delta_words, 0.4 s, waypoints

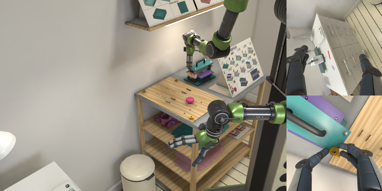R 285 861 1780, 0 100 -5, -24 -5 -97, 26, tips 0 -22 145, 12 21 146, -12 21 146. L 120 798 825, -76 65 -1, 65 76 1, 126, tips 0 75 145, 12 -74 147, -12 -74 147. Base. Camera 996, -3 52 85, 100 6 0

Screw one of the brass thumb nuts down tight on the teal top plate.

R left 1 up 1 away 2 tipaway 1 ccw 18 tipleft 1 open 1t500501499i500500500m500500500 L right 0 tipaway 0i500500500m500500500
